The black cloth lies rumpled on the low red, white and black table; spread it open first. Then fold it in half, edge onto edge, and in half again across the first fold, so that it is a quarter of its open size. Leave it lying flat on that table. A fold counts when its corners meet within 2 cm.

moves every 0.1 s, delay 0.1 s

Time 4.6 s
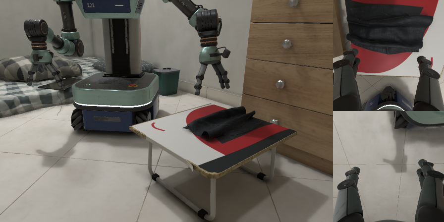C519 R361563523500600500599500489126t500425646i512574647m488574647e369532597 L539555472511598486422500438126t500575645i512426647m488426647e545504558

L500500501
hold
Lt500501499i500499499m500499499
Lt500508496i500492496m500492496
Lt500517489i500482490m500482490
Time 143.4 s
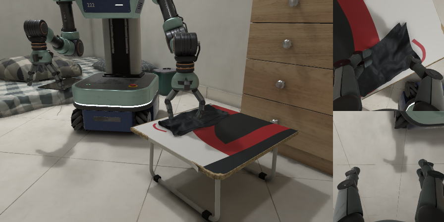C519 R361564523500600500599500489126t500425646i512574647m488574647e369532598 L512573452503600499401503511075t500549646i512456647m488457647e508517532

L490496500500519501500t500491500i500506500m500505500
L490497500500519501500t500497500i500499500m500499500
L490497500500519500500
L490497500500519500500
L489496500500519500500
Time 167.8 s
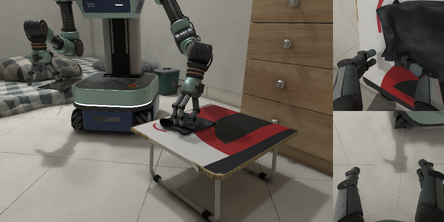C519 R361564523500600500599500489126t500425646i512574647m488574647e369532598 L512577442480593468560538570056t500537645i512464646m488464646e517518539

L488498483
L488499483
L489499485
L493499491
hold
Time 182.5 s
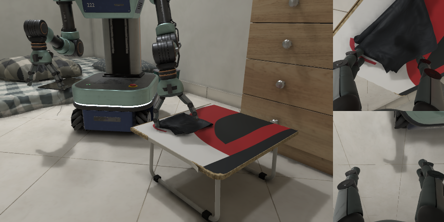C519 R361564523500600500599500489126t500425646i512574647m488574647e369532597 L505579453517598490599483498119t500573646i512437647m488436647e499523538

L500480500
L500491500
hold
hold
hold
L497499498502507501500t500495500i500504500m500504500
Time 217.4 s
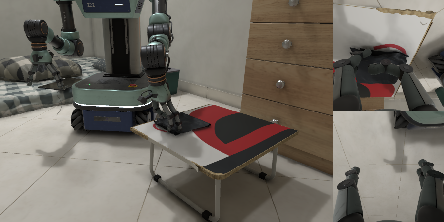C519 R361564523500600500599500489126t500425646i512574647m488574647e369532598 L494581453509598516432494573019t500476606i512454647m488427647e491514523

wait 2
Lt500500501
hold
Lt500499501
Lt500499501
L500501502499500502500t500499502
L500502502496500505500t500500501
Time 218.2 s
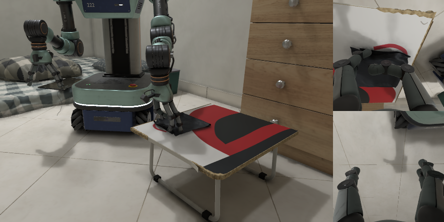C519 R361564523500600500599500489126t500425646i512574647m488574647e369532598 L494581453506599513432495573018t500476607i512455646m488427647e493515525

L500502502496500506500t500501498
L500501502498500504500
L500501501
hold
hold
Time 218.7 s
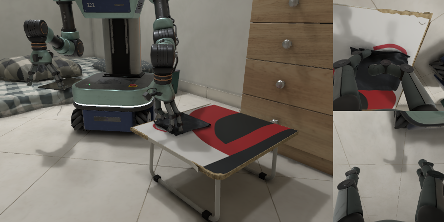C519 R361564523500600500599500489126t500425646i512574647m488574647e369532598 L495581453501600508432495573020t500477605i512454646m488426646e495517528

Li500489500
Lt500500501
Li500489500
Lt500499501i500492500
Lt500499502
hold
Lt500500502
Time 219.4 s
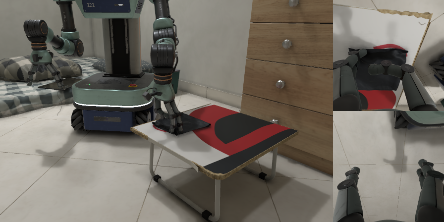C519 R361564523500600500599500489126t500425646i512574647m488574647e369532598 L495581453501600508432495574024t500476607i512444647m488426646e495517528

Lt500500501
Lt500500499
Lt500500498
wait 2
L500503501498500500500
L500504502496500500500
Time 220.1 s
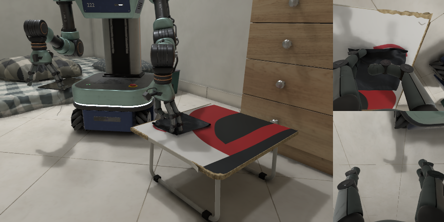C519 R361564523500600500599500489126t500425646i512574647m488574647e369532598 L494581453501600507432495574024t500476606i512443647m488426646e495518529

L500503502497500500500t500500501
hold
Lt500500502
Lt500500502
Lt500503508
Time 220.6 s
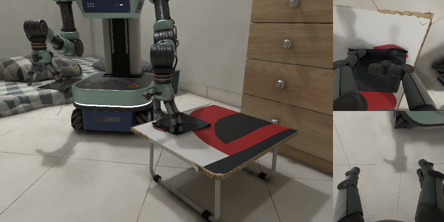C519 R361564523500600500599500489126t500425646i512574647m488574647e369532598 L494582453501600503432499574024t500476608i512443647m488426646e495519531

Lt500515520
Lt500514518
Lt500512512
Lt500512507
Lt500513507
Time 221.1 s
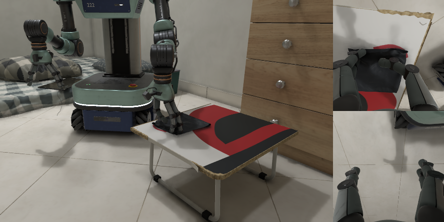C519 R361564523500600500599500489126t500425646i512574647m488574647e369532598 L494582453501600503432499574040t500492629i512443647m488426646e496519531

Lt500516509
Lt500520510
Lt500518509
Lt500514508
Lt500509505
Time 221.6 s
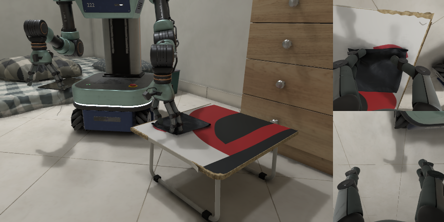C519 R361564523500600500599500489126t500425646i512574647m488574647e369532598 L494582453501600503432499574066t500517643i512443647m488426646e496519531

hold
hold
hold
L500497501
L500492501
L500484500
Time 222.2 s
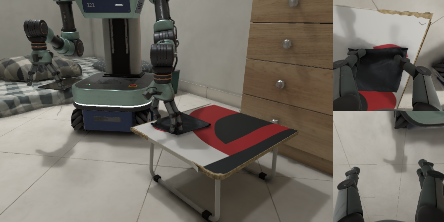C519 R361564523500600500599500489126t500425646i512574647m488574647e369532598 L494581453501600503432498574071t500522645i512442647m488426646e496519531

L500477500
L495475500
L491478500
L492486499
hold
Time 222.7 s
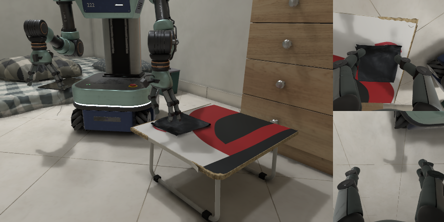C519 R361564523500600500599500489126t500425646i512574647m488574647e369532598 L492571453501600503432498574071t500522645i512441647m488426646e495519530

hold
hold
hold
L500499501500508499500t500499500i500508500m500509500
L499499502499515497500i500512500m500513500
L498499503499518496500i500512500m500512500
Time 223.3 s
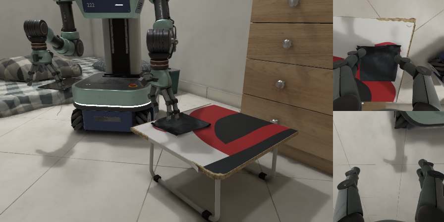C519 R361564523500600500599500489126t500425646i512574647m488574647e369532598 L492570453503600503441499580063t500521645i512447647m488434647e494519531

L498499503499518495500i500512500m500511500
L498499502499519495500i500512500m500512500
L498500503499519495500i500512500m500512500
L498500503500518496500i500512500m500512500
L499499503500518496500i500512500m500512500
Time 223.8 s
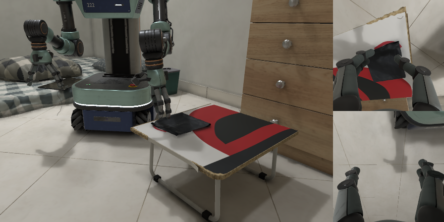C519 R361564523500600500599500489126t500425646i512574647m488574647e369532598 L491571455512599499471504596046t500521645i512465647m488451647e490522534

L499499502499518496500i500512500m500512500
L498500503499518495500i500512500m500512500
L498500503499518495500i500505500m500512500
L499499502499518496500i500505500m500512500
L499499503500519496500m500512500
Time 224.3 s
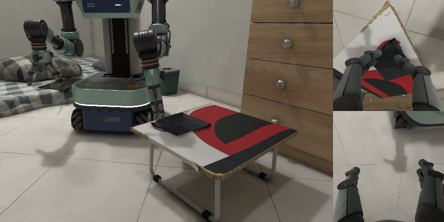C519 R361564523500600500599500489126t500425646i512574647m488574647e369532598 L491571456518598493502507600032t500521645i512478647m488467647e488524537

L498499503500518496500i500501500m500504500
L498500503499518495500t500495499i500504499m500501499
L499500503499518495500t500500501i500501500m500503500
L499499503499519496500t500501500m500505500
L499499503499518496500i500499500
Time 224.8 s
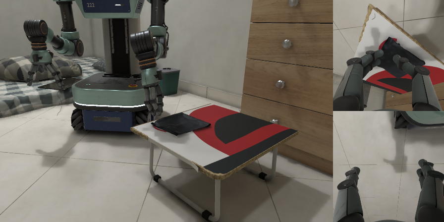C519 R361564523500600500599500489126t500425646i512574647m488574647e369532598 L490571457522596485538506592024t500520646i512481647m488476647e485527544

L499499503499518495500t500500499i500501500m500501500
L499500503500518495500t500501500i500499500m500502500
L499500502500519496500m500502500
L498500502499519496500i500499500
L499499503499518496500
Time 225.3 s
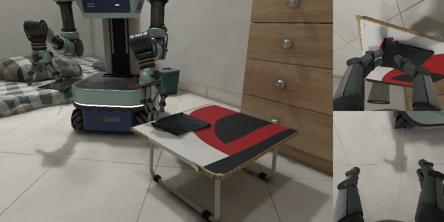C519 R361564523500600500599500489126t500425646i512574647m488574647e369532598 L489571458523594476567502574024t500521645i512480647m488480647e484529550

L499499503499516496500
L500499502500511497500
hold
L500499500
hold
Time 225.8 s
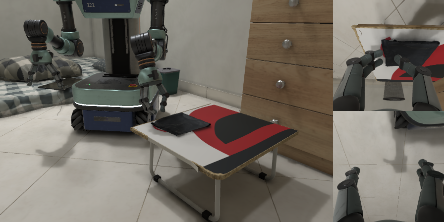C519 R361564523500600500599500489126t500425646i512574647m488574647e369532598 L489571458523593472578499562024t500522645i512480647m488480646e484530553

hold
L500502499505501504500t500498500i500501500m500501500
L501505499511502508500t500493498i500505499m500505499
L503506499514503509500t500498500i500502500m500502500
L503506499514503510500t500493497i500506498m500506498
L502507499514503510500t500499500i500501500m500501500
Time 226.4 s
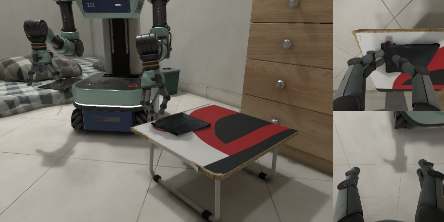C519 R361564523500600500599500489126t500425646i512574647m488574647e369532598 L489574458512598486581498559018t500518645i512483646m488483646e489527546

L502509499513502509500t500501501i500499501m500499501
L501511500508501506500i500498501
L501513500
L501513500501501500500
L500511500t500501500
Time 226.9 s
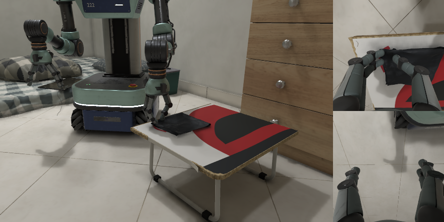C519 R361564523500600500599500489126t500425646i512574647m488574647e369532598 L490581458501600502582498557018t500518645i512483647m488483647e494523536

L500506500
hold
hold
Li500509500m500509500
Li500517493m500517493
Li500517493
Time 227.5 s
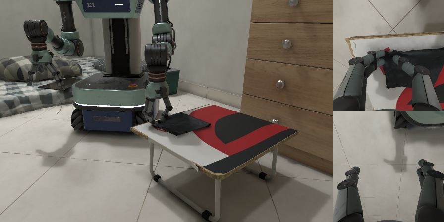C519 R361564523500600500599500489126t500425646i512574647m488574647e369532598 L490582458502600502583498556011t500518645i512490646m488490646e493523536

L500501501i500516492m500516492
Li500513492m500513492
Li500510493m500510493
Li500507494m500507494
Li500504494m500504494
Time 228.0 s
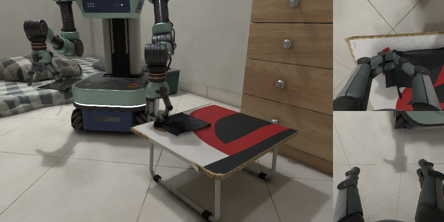C519 R361564523500600500599500489126t500425646i512574647m488574647e369532597 L490582458502600502583497556000t500518645i512509634m488509634e493523536

Li500503495m500504495
Li500503495m500503495
Li500502496m500503495
hold
hold
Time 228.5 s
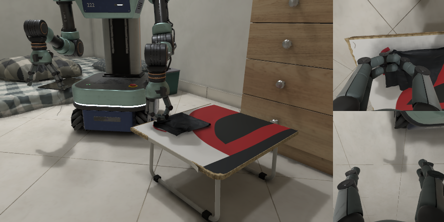C519 R361564523500600500599500489126t500425646i512574647m488574647e369532597 L490582458502600502583497556000t500519645i512513627m488513627e493523536

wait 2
Li500497505m500497505
Li500488509m500488509
Li500486510m500486510
Li500485509m500486509
Li500485508m500485508
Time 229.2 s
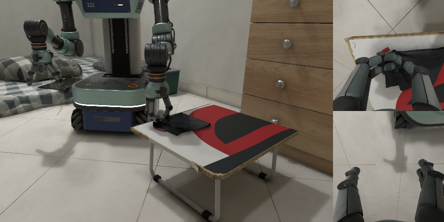C519 R361564523500600500599500489126t500425646i512574647m488574647e369532597 L490582458502600502583497556000t500520645i512502636m488502635e493523536

Li500486507m500486507
Li500489506m500488506
Li500491505m500491505
Lm500494504
hold
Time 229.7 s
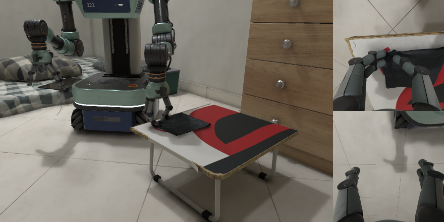C519 R361564523500600500599500489126t500425646i512574647m488574647e369532598 L490582458502600502583497556016t500518645i512484646m488485645e493523536

hold
L501501502t500499501i500502501m500501501
L502501502t500497500i500504500m500504500
L503501503t500497501i500505500
L503502503t500496501i500506500m500505500
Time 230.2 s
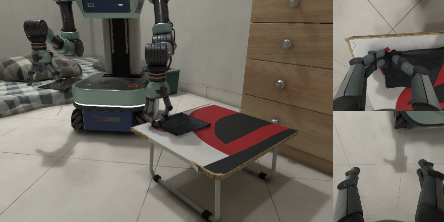C519 R361564523500600500599500489126t500425646i512574647m488574647e369532598 L490582458502600502583498556012t500515645i512486647m488487646e494523537

L503502503t500496501i500505500m500504501
L503502503t500496500i500505500m500504500
L503502503t500495500i500506500m500505500
L503502503t500495500i500506499m500506499
Li500506499
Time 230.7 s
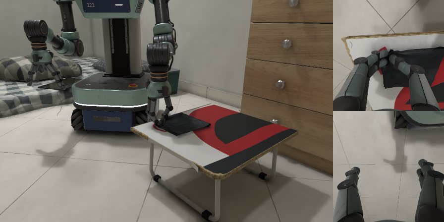C519 R361564523500600500599500489126t500425646i512574647m488574647e369532598 L492582459502600502583498556000t500509645i512493647m488491647e495523537

L501502502t500495500i500507499m500506499
Lt500500499m500505500
Lt500500499m500506500
Lt500500499i500503498m500507499
Lt500489496i500509496m500507496
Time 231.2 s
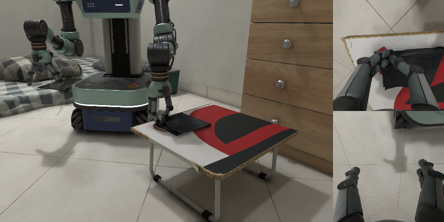C519 R361564523500600500599500489126t500425646i512574647m488574647e369532598 L492581459502600502583498556000t500510646i512496648m488496648e495523538

Lt500479490i500515492m500513492
Lt500473485i500521489m500518489
hold
hold
hold
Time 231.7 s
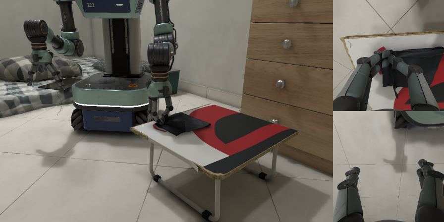C519 R361564523500600500599500489126t500425646i512574647m488574647e369532597 L492582459502600502583498556000t500507645i512496647m488496646e495523538

hold
hold
hold
L500499501
L500496501
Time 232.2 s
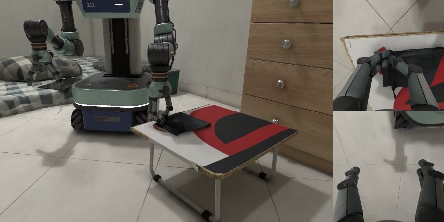C519 R361564523500600500599500489126t500425646i512574647m488574647e369532597 L492582459502600502583498556000t500507645i512496647m488496646e495523538

L500496501
hold
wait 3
Lt500478487i500520490m500517491
L500498500t500488493i500510494m500507495
L500497500t500504498i500494498m500493499
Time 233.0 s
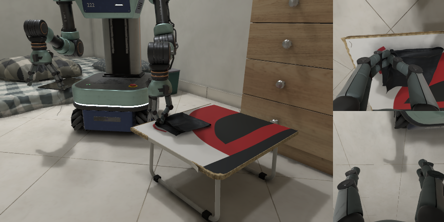C519 R361564523500600500599500489126t500425646i512574647m488574647e369532598 L492581460502600502583498556000t500506645i512496647m488496646e495523538

L500496500t500513500i500486499m500485500
L500494501t500515501i500484500m500484501
L500490501499499500500t500512502m500489501
L500483501495499499500t500505501i500495501
L499477501492498497500t500501501
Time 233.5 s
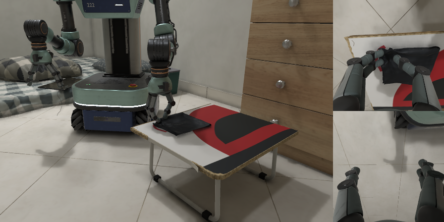C519 R361564523500600500599500489126t500425646i512574647m488574647e369532598 L492576460502600499582499557023t500521645i512480646m488481646e496524539

L499475502490498495500
L499478501491498494500m500501500
L500487501495498496500
L500495501498499498500
L500499500
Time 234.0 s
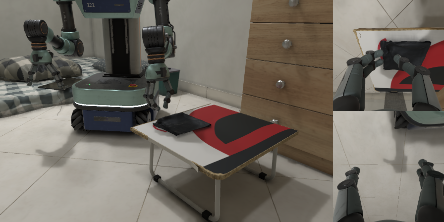C519 R361564523500600500599500489126t500425646i512574647m488574647e369532598 L492568460510599487580500560022t500520646i512481647m488481646e494527545

hold
hold
hold
L501511502507502503500
L501522503513504505500
L502525502512504505500
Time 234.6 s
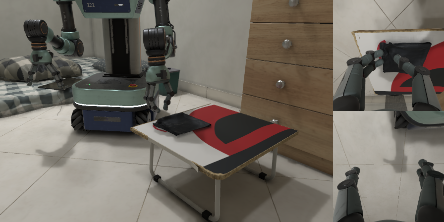C519 R361564523500600500599500489126t500425646i512574647m488574647e369532598 L492573461506600496582497557022t500520646i512481647m488481646e495525541

L501523502507502503500
L500519501503501501500
L499514501
L500507500
L500502501
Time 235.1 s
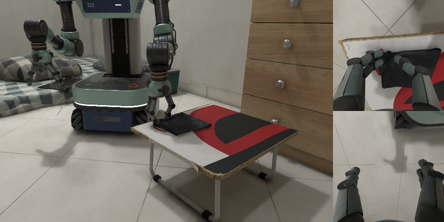C519 R361564523500600500599500489126t500425646i512574647m488574647e369532598 L492582461503600503583496555022t500520646i512481647m488482646e495524538

Lm500499501
hold
Lt500495500i500504500m500503501
L501501501t500494500i500505500m500504500
L502501502t500494500i500505500m500505500
L503501503t500494500i500505500m500505500
L503500503t500494499i500506500m500505500
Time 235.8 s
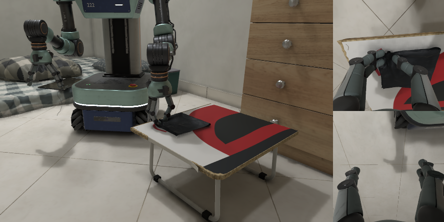C519 R361564523500600500599500489126t500425646i512574647m488574647e369532598 L493582461503600503583496555015t500516646i512484647m488484647e495524539

L503499503t500494500i500506500m500505500
L503499503t500494500i500506500m500506500
L503498503t500494500i500506500m500506500
L503497503t500493499i500507499m500506499
L503498502t500493499i500507499m500507499
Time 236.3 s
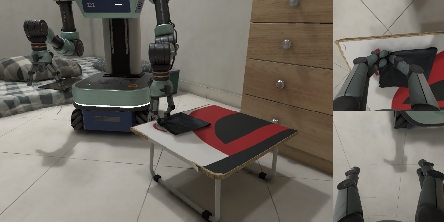C519 R361564523500600500599500489126t500425646i512574647m488574647e369532598 L494581462503600503583496555002t500509646i512491648m488490647e496524540

L503498501t500495499i500508499m500507499
Lt500498498i500506498
Lt500492496i500508496m500506497
Lt500481491i500515493m500513494
Lt500472485i500521489m500519490
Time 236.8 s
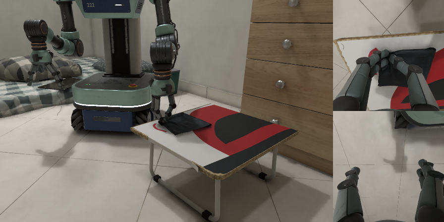C519 R361564523500600500599500489126t500425646i512574647m488574647e369532598 L495581463503600503583495555000t500507647i512493648m488493647e497524540

Lt500470483i500523488m500521489
hold
Lt500472483
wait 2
Lt500482489i500515492m500513493
L500497501t500500496i500498497m500498497
L500496501t500514499i500487499m500487499
L500495500t500516500i500485500m500485500
L500493500t500515501i500485501m500486501
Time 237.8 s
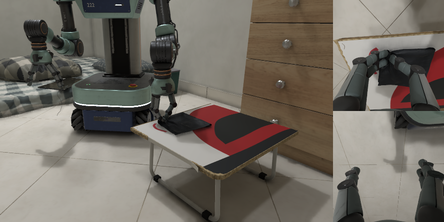C519 R361564523500600500599500489126t500425646i512574647m488574647e369532598 L495580463503600503583496555015t500517645i512485646m488485646e497524540

L500489500499500500500t500506500i500494500m500494500
L500482501494498499500t500501500m500498500
L499477501489497497500
L494476498487497495500
L489478494489497493500
